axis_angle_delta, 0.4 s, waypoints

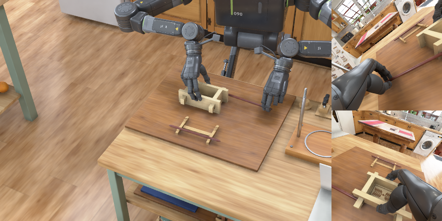R 479 -89 68, 6 37 -93, 99 -16 0, 78, tips 15 0 124, 23 93 125, 6 93 125, -10 40 66, -22 39 59. L 483 156 43, 13 -5 -99, -98 12 -14, 4, tips 15 -37 124, 24 -54 126, 6 -56 125, -10 -43 56, -22 -42 51. Base. Camera 1876 313 1251, -70 -28 -66, -32 95 -6

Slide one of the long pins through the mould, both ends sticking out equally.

right position: 0.0 0.0 0.0; rotation: 0.70 -0.61 -0.36 0.1; gripper: 6.4; thumb: 0.1 1.3 0.1; index: 0.0 -0.6 0.1; middle: 0.0 -0.6 0.0; ring: 0.0 0.0 0.0; little: 0.0 0.0 -0.1
left position: -1.6 -3.1 0.4; rotation: 0.37 -0.05 0.93 3.7; gripper: 0.0; thumb: 0.1 -1.0 -0.2; index: -0.1 0.4 -0.2; middle: 0.0 0.4 -0.2; ring: 0.0 0.0 0.0; little: 0.1 0.0 0.0
base: 0.0 0.0 0.0
